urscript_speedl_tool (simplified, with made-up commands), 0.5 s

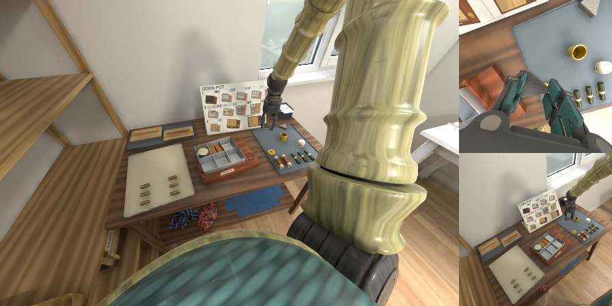R 209 494 696, 0 100 0, 94 0 -35, 42. Head -33 46. Camera 651, 0 72 70, 100 0 0

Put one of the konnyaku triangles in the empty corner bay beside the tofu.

speedl(in_tool([-0.117, -0.135, 0.002, 0.00, 0.01, 0.70]), a=5)
rq_move(165)
set_head([0.00, 0.00])
